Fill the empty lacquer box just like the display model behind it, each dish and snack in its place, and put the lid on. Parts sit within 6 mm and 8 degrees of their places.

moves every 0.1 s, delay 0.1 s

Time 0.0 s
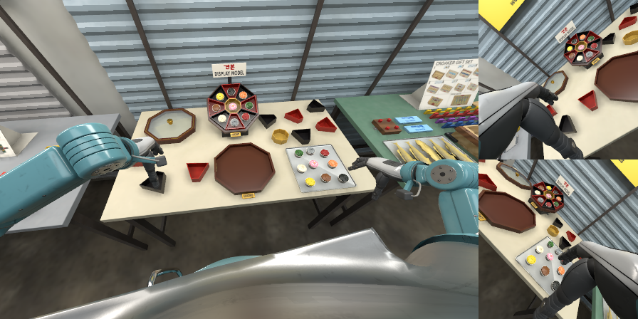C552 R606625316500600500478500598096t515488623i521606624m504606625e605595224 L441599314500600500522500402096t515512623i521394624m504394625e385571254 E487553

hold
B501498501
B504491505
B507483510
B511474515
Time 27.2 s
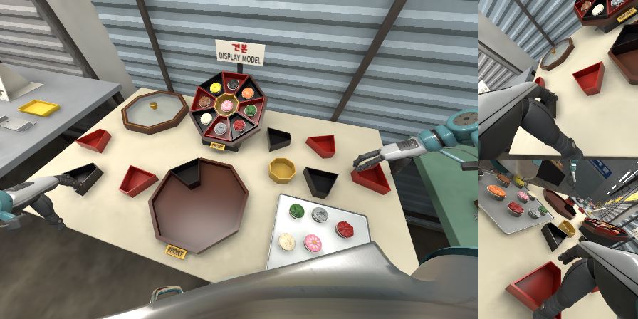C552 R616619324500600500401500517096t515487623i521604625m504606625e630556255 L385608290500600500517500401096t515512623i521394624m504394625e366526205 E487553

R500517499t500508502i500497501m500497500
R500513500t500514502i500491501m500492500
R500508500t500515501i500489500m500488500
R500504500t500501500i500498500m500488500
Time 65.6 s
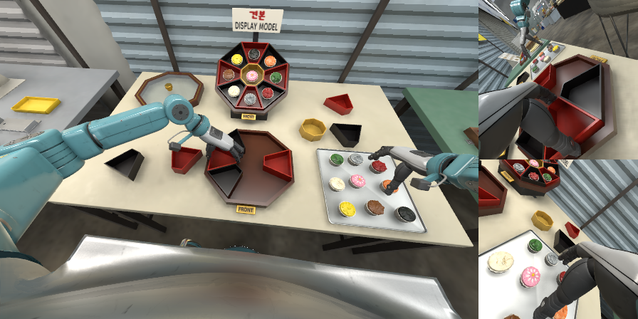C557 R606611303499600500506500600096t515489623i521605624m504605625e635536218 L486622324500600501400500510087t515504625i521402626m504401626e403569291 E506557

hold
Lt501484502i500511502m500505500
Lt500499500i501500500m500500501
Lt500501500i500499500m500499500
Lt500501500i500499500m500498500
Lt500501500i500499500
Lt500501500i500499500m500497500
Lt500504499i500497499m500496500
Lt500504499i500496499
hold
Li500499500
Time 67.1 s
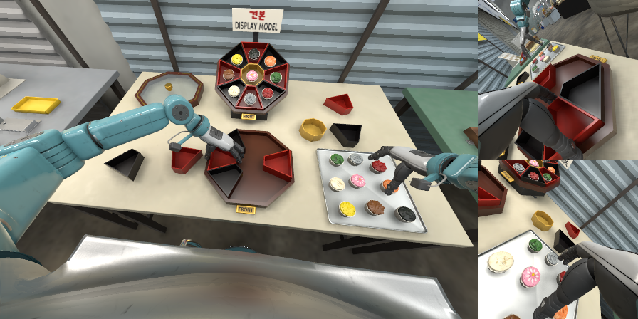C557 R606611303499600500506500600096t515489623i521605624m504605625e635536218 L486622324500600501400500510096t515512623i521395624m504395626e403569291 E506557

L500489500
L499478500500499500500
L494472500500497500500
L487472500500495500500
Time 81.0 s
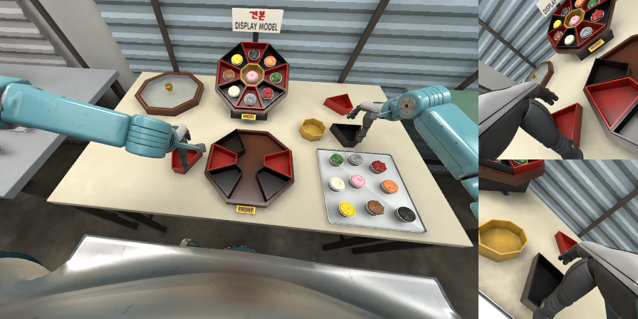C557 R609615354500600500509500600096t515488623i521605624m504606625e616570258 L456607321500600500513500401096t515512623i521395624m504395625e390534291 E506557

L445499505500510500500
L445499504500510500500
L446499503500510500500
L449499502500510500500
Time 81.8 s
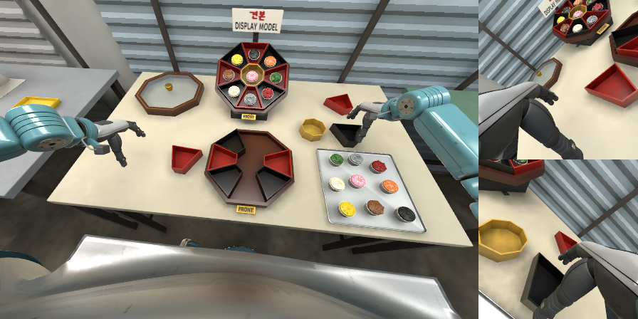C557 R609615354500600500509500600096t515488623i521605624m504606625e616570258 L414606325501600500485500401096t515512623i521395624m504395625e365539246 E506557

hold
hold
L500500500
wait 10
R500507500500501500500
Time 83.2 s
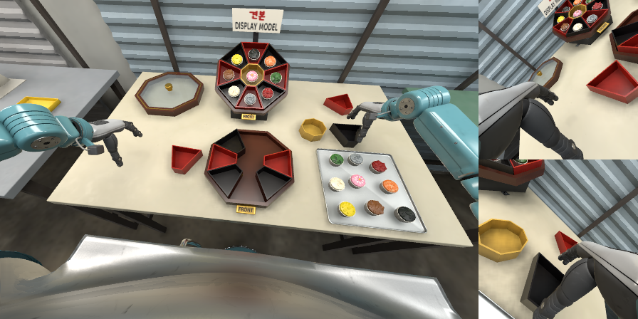C557 R609615354500600500509500600096t515488623i521605624m504606625e616570258 L412606325500600500485500401096t515512623i521395624m504395625e365539245 E506557

R501514501
R500518501
R500518500t500507501i500497501m501497500
R500513500t500513501i500492501m501491500
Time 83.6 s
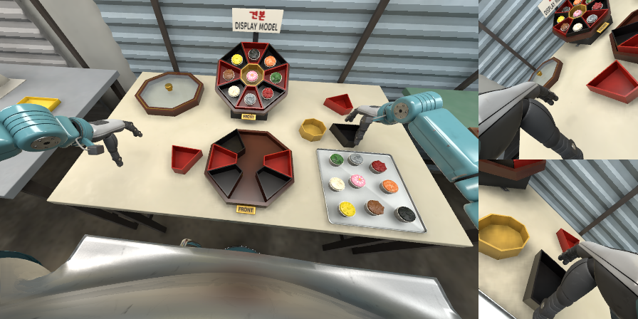C557 R609620354500600500510500599096t515488623i521605624m504606625e614571258 L412606325500600500485500401096t515512623i521395624m504395625e365539245 E506557

R500508500t500515501i500488501m500488500
R500504500t500501500i500499500m500488500
Rt500508501i500499500m500499500
Rt500521502i500493502m500496501
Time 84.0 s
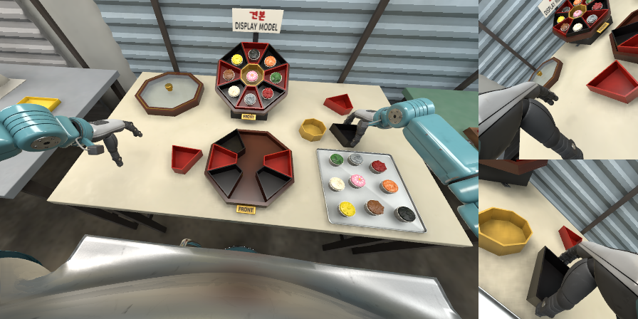C557 R609624355500600500510500599089t516495624i521599626m504598625e614573258 L412606325500600500485500401096t515512623i521395624m504395625e365539245 E506557

Rt501534501i499483504m500492501
Rt501534500i499480504m500489501
Rt501533499i499478503m500486500
Rm500487500
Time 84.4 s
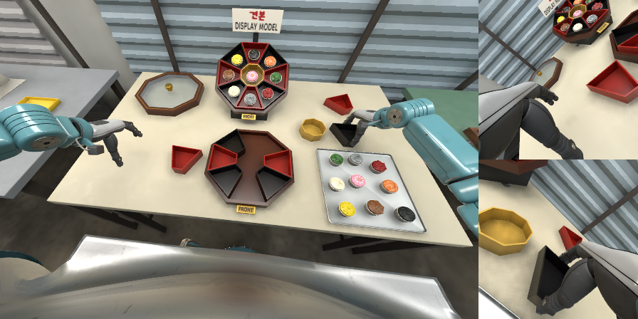C557 R609623355500600501510499599088t515498625i521602626m504600625e614573258 L412606325500600500485500401096t515512623i521395624m504395625e365539245 E506557

Rt501535499
Rm500490500
R500495499
R500484499
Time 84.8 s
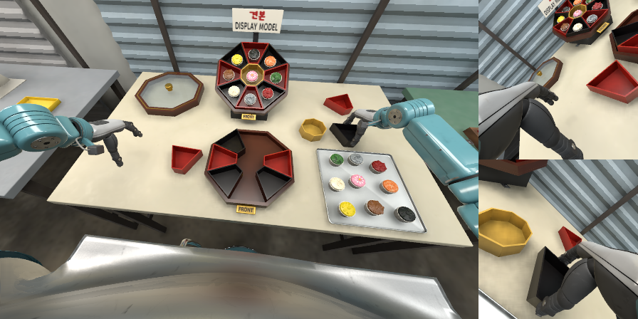C557 R609623355500600501510499599088t515496624i521600626m504598626e614573258 L412606325500600500485500401096t515512623i521395624m504395625e365539245 E506557

R500472500
R497466499499501500500
R485471496499505500500
R469480493500509500500
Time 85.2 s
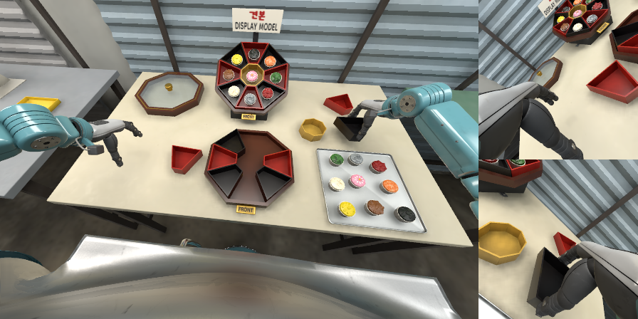C557 R608612354500600500512500599088t515495624i521600626m504598626e615570258 L412606325500600500485500401096t515512623i521395624m504395625e365539245 E506557

R456490491500511500500
R450498490500513500500e488509509
R449502489499514500500
R448501489500515500500
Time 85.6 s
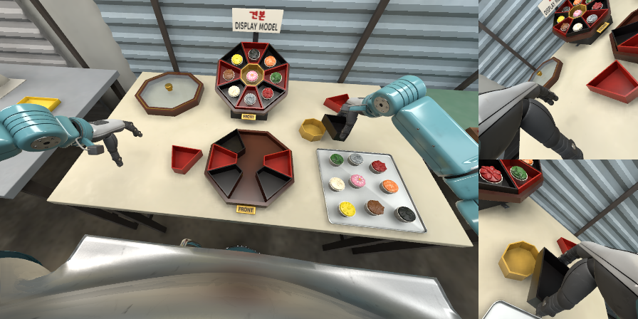C557 R592608351500600500527500596088t515495624i521600626m504598626e613572260 L412606325500600500485500401096t515512623i521395624m504395625e365539245 E506557

R448501489500515500500
R448502489499514500500
R448502490499514500500
R448502490500514500500t503537499i499480503
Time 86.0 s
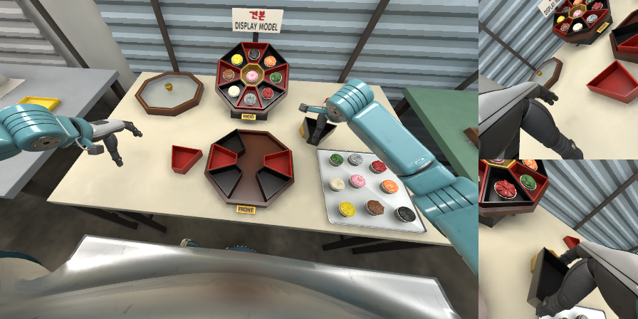C557 R566609345500600500549500587088t515495624i521600626m504598626e601578267 L412606325500600500485500401096t515512623i521395624m504395625e365539245 E506557

R448501489500514500500e459508518
R449501489500514500500e457505517
R451501490500514500500e456504516 L500500500
R451502490499512500500e469484524
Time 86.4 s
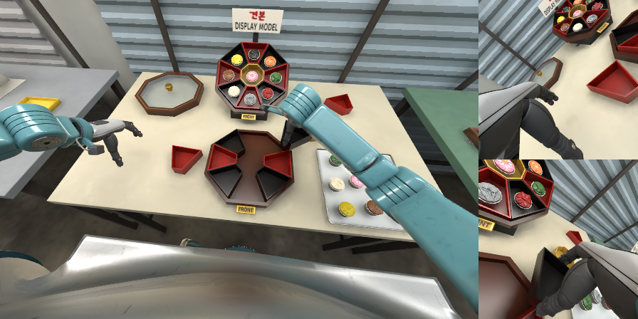C557 R544610341500600500567500574088t515495624i521600626m504597626e583582275 L412606325500600500485500401096t515512623i521395624m504395625e365539245 E506557

R460501492499510500500e484465529
R474500494500508500500e491466523
R485501496500505500500e493479513
R492500498499503501500e495490506
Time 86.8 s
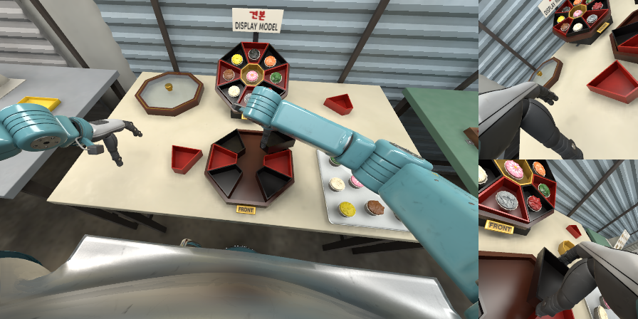C557 R529610338501600500577499564088t515495624i521600626m504597626e573572285 L412606325500600500485500401096t515512623i521395624m504395625e365539245 E506557

R496500499e498494503
Re500495503
R499500500
Re501494503
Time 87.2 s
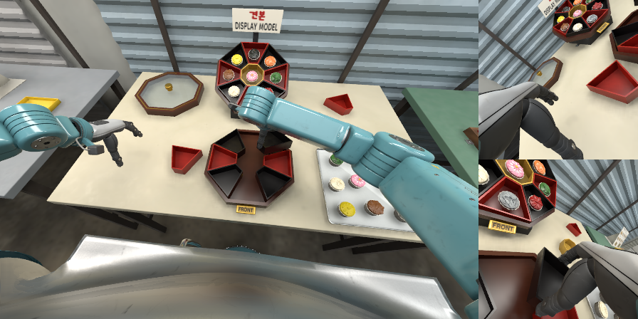C557 R527610337500600500578500563088t515495624i521600626m504597626e572568287 L412606325500600500485500401096t515512623i521395624m504395625e365539245 E506557

hold
hold
hold
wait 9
R499500500502500500500e501497501
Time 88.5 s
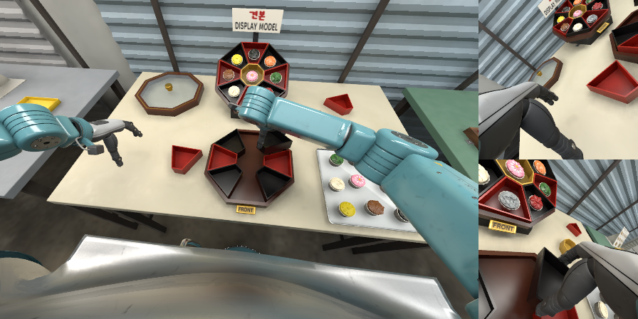C557 R527610337500600499578501563088t515495624i521600626m504597626e572567288 L412606325500600500485500401096t515512623i521395624m504395625e365539245 E506557

R498501501504500500500e502496502
R498502501504500500500e502496502
R499503501503500500500e501496501
R500506501
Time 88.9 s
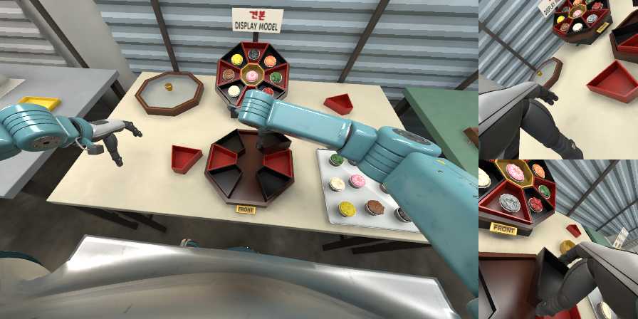C557 R527611337500600504578498563088t515495624i521600626m504597626e573566289 L412606325500600500485500401096t515512623i521395624m504395625e365539245 E506557

R500510500
R500512500
R500512500
R501512500
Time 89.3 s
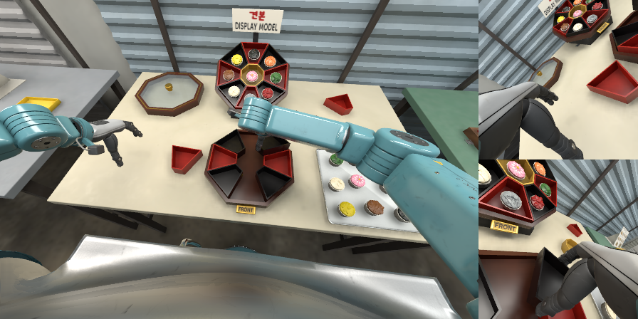C557 R527615338500600505578497563088t515495624i521600626m504597626e573567288 L412606325500600500485500401096t515512623i521395624m504395625e365539245 E506557

R502512500
R503511499
R504510499t501527501i499486503m501493500
R502507499t500509501i500495501m500498500
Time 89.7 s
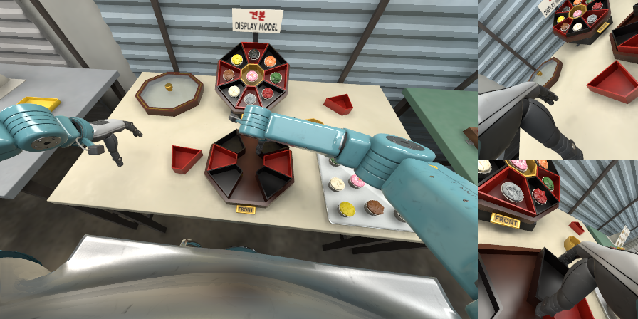C557 R527620338500600505578497563088t515495624i521600626m504597626e573569287 L412606325500600500485500401096t515512623i521395624m504395625e365539245 E506557

R501502500t500499500i500501500m500501500
Rt500499500i500502499m500501500
Rt500499500m500502500
Rt500500501m500503500
Rt501496500i500503499m500506500
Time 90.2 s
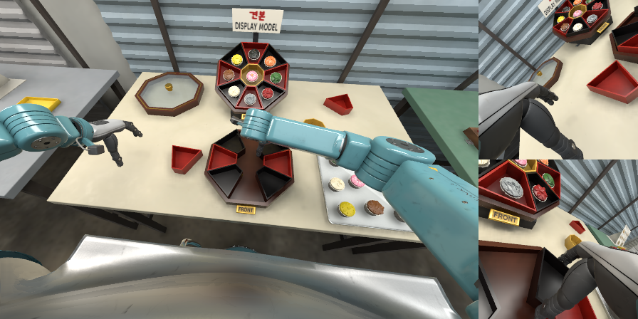C557 R528621338500600505578497563093t515492623i521600626m504599626e574570286 L412606325500600500485500401096t515512623i521395624m504395625e365539245 E506557

Ri500505499
Ri501507498
hold
Ri500502499
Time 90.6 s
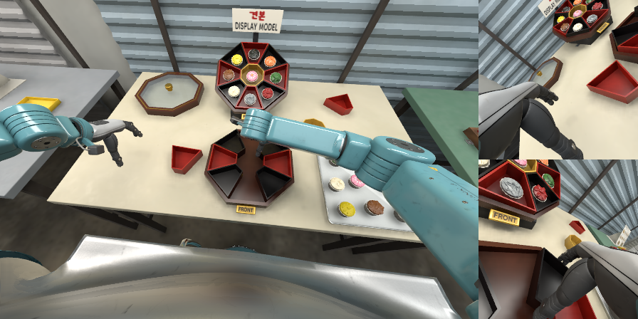C557 R528621338500600505578497563096t515488623i521604625m504604626e574570286 L412606325500600500485500401096t515512623i521395624m504395625e365539245 E506557

Rt500501500
Ri500499500
hold
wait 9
R500490500
